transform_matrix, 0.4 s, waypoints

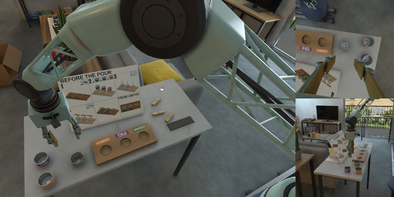R 669 680 143, -1 -2 -100, -2 100 -2, 82. Base. Camera 172 569 872, 59 -33 -73, -41 -91 8
matrix: -1.000 -0.020 -0.007 0.669 -0.020 1.000 -0.024 0.680 0.007 -0.023 -1.000 0.143; gripper: 0.082
base: 0.000 0.000 0.000

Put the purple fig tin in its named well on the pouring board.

matrix: -1.000 -0.021 0.003 0.669 -0.021 1.000 -0.003 0.779 -0.003 -0.003 -1.000 0.116
